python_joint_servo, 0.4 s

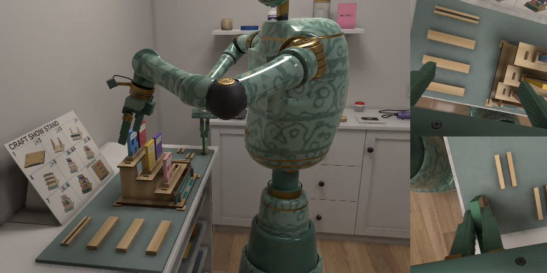R joints 69 91 -109 123 -116 49 -55, 261 -369 104, 7 27 -96, 96 -27 0, 10. L joints 78 41 -71 101 -145 105 8, 531 186 299, 32 -9 -94, -26 -97 0, 108. Torso joints 440. Base. Camera 418 1273 636, -9 -95 -31, -99 10 -2
right.servo_j([1.202, 1.582, -1.905, 2.145, -2.026, 0.849, -0.961])
right.gripper.move(0.010)
left.servo_j([1.365, 0.719, -1.236, 1.765, -2.532, 1.826, 0.143])
left.gripper.move(0.108)
torso.move(0.440)
base.move(0.000, 0.000, 0.000)

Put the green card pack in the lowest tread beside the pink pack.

right.servo_j([1.248, 1.571, -1.811, 2.285, -2.118, 1.026, -0.842])
right.gripper.move(0.000)
left.servo_j([1.364, 0.718, -1.236, 1.761, -2.531, 1.824, 0.141])
